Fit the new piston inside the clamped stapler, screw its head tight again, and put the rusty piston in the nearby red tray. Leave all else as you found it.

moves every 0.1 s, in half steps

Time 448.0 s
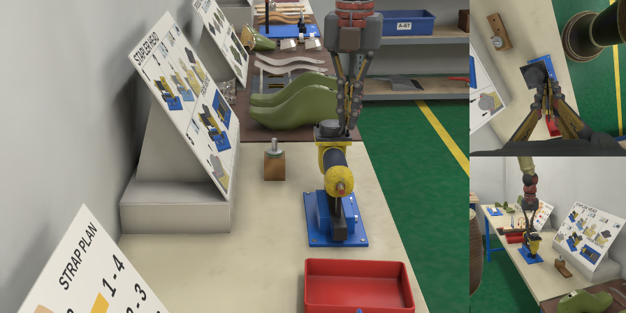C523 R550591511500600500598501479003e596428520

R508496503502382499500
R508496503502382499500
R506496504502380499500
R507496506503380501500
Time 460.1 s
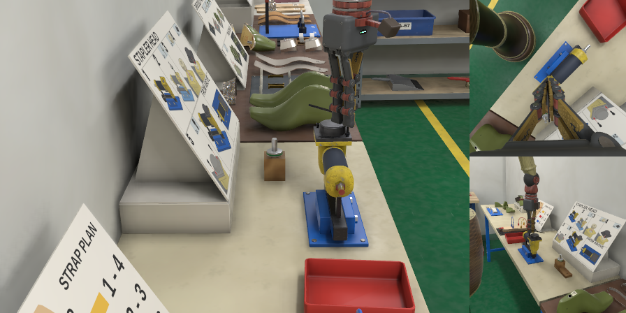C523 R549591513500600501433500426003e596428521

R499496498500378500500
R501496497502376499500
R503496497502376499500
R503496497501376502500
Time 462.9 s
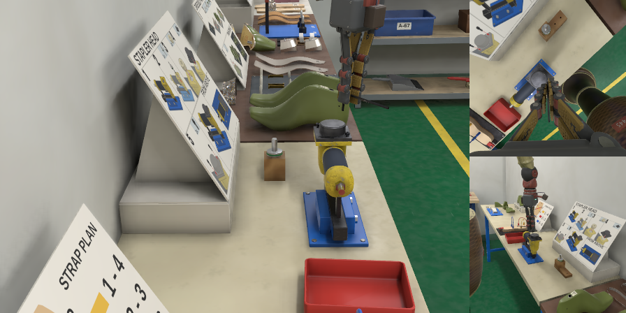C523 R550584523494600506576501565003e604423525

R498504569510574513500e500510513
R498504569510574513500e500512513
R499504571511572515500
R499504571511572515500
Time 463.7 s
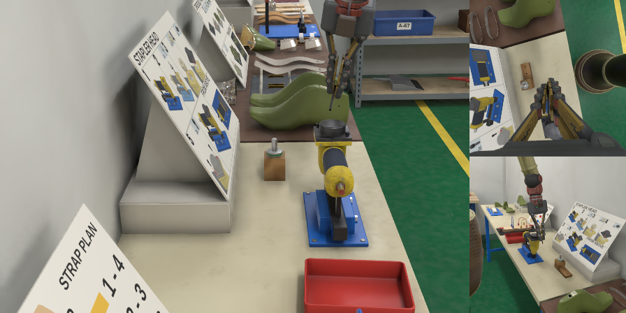C523 R549589549493596527596514474003e606431531

R499572555510554507500
R503598549511546504500
R505612544510542502500
R504616538510536502500
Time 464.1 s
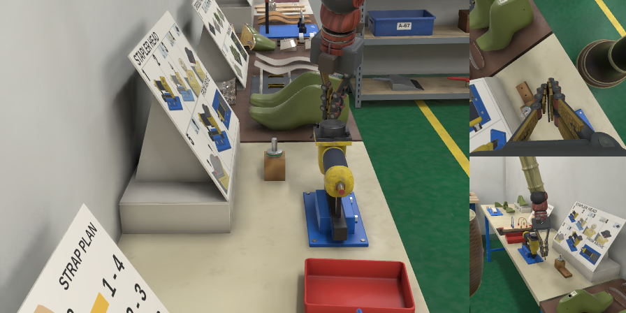C523 R549608559502594535582518446003e595447534

R503612531508530503500
R504598523503520503500
R505580511501510502500
R504552505501504502500
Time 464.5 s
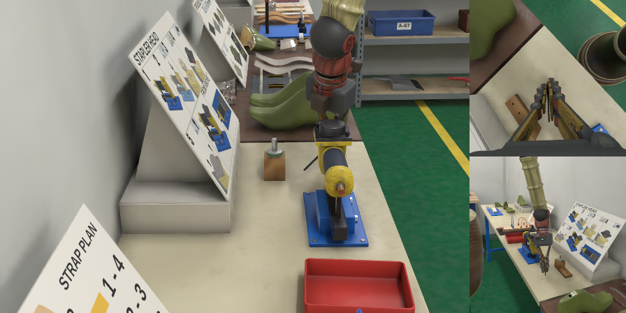C523 R549627562507593537575520437003e586465536

R503524501
hold
hold
hold
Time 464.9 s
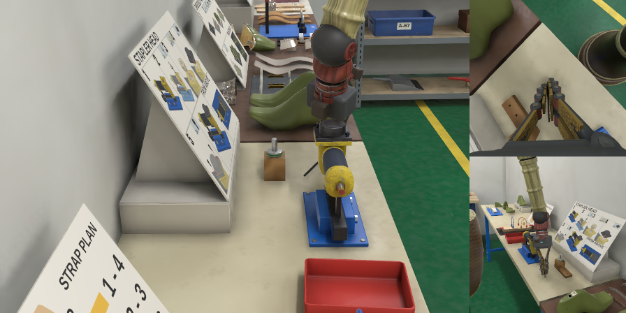C523 R549629562506593538575521437003e585468535

hold
hold
hold
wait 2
R501500502
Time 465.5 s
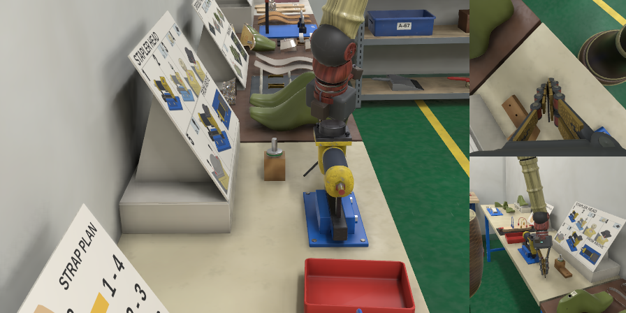C523 R549629562506593538575521437003e585468535

R501502502
R503504501
R503506501
R504506500
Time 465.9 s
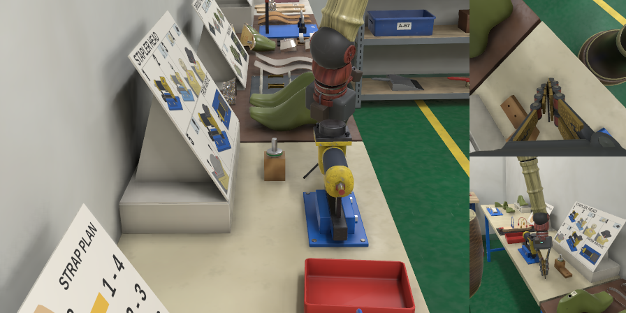C523 R549630562506592538575521437003e585469535

R503498501
hold
hold
hold
hold
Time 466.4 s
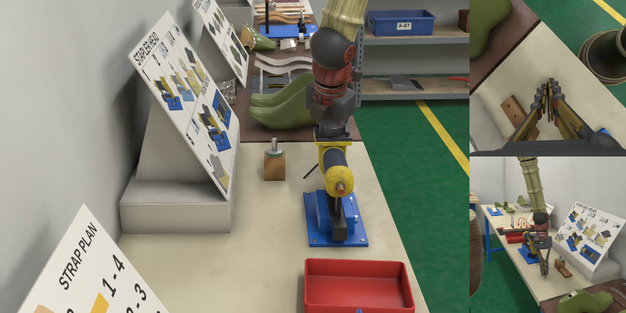C523 R549630562506592538575521437003e585469535

hold
R503496503500500500524
hold
R503494501500500500539
R501492502
R501490502
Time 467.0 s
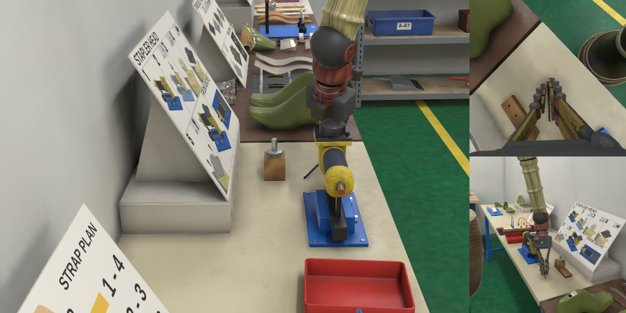C523 R549629562506592538575521437010e585469535

hold
R503496501
hold
hold
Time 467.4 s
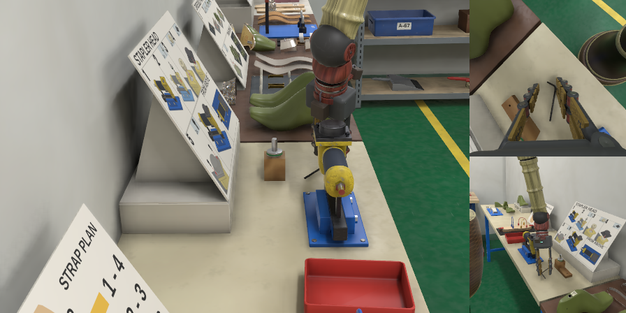C523 R549629562506592538575521437044e585468535

hold
hold
R503472501498498501468
R502446499498496501500
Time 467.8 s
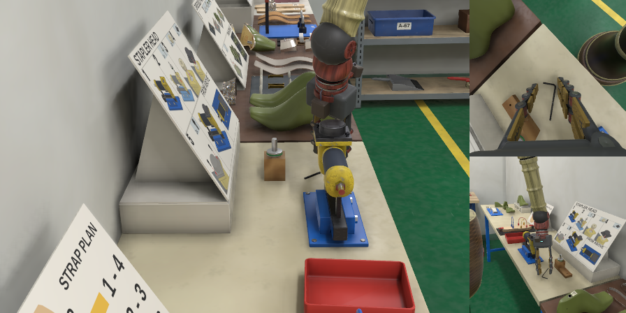C523 R549626562506593537575520437045e585467535

R499418494494486501500
R503410488488476497500
R502398479480458496500
R500394471475446494500
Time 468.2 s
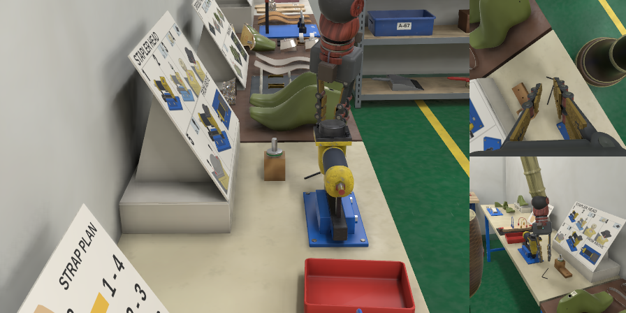C523 R549608559500596529587514453022e592450536

R499398465473442495500
R500408462473446495500
R502422451478452495500
R501434436480458496500
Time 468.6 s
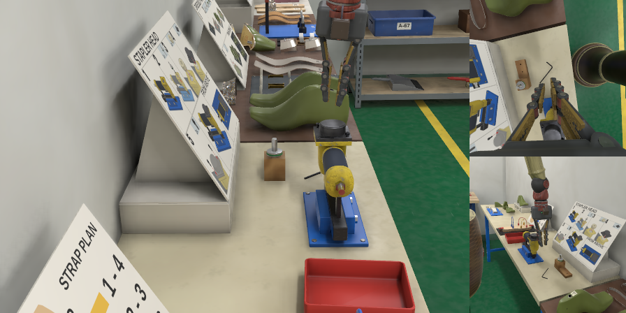C523 R549591550496599512599506485013e598430538

R502454413484466494500
R503474395487472495500
R503490382489478494500
R504496378491484495500
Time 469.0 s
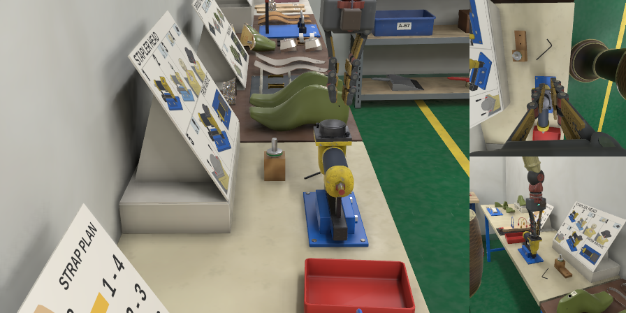C523 R549587529498600503600502502013e599425531

R504500384493486494500
R506504396494488496500
R504514426495492498500
R504526461495496498500
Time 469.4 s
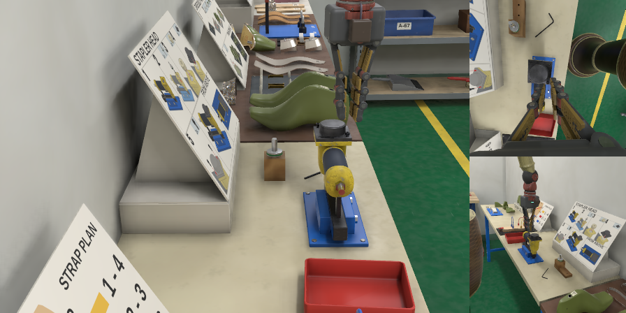C523 R550589511500600501600500509013e598426521

R503524488496498500500
R502512499
hold
hold
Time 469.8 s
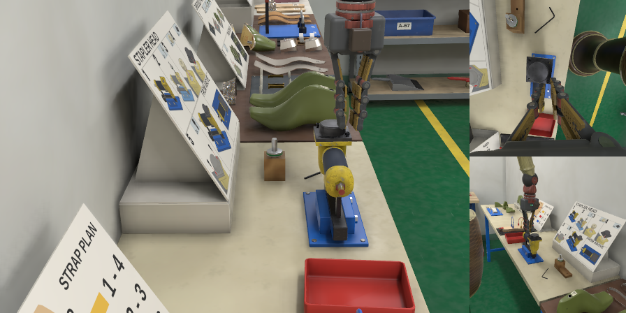C523 R550591510500600500600500510013e596428520

hold
hold
hold
hold
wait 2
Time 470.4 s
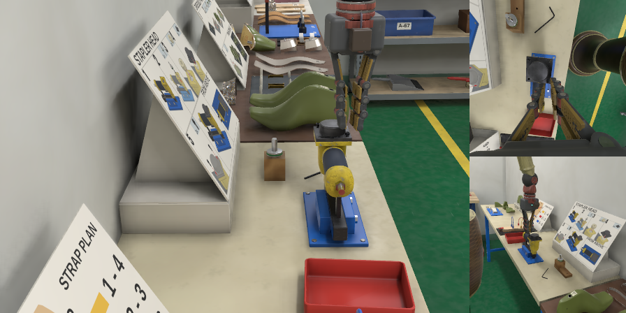C523 R550591510500600500600500510013e596428520

hold
hold
R503496501
hold
R503496503
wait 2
R503506501
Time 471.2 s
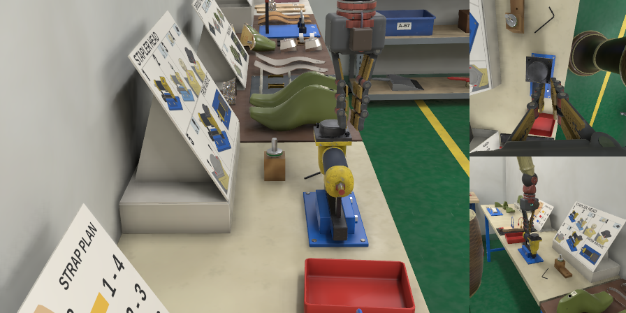C523 R550591510500600500600500510013e596428520

R501516502
R501522502
R501518502
R503510501
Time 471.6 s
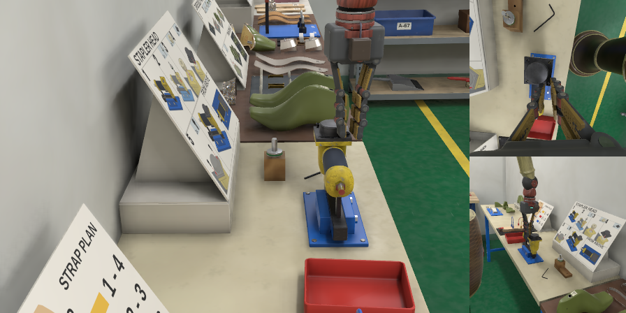C523 R550596510500600500600500510013e593431519

hold
hold
R503496503500500500487
hold
hold
